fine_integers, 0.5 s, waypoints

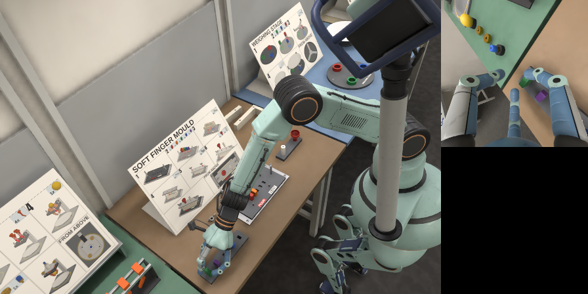R 268 587 61, -1 70 -72, 0 -72 -70, 39, tips 0 -27 147, 24 14 147, -23 14 147. Base. Camera -185 866 1146, 50 -47 -73, -77 -63 -12
26847,58724,6132,-23678,-101,115,3851,0,-2738,14684,2361,1359,14665,-2327,1396,14654,0,0,0

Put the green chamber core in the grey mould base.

26986,58714,4053,-23675,-105,110,3841,0,-2733,14687,2357,1349,14670,-2394,1423,14659,9,-9,0
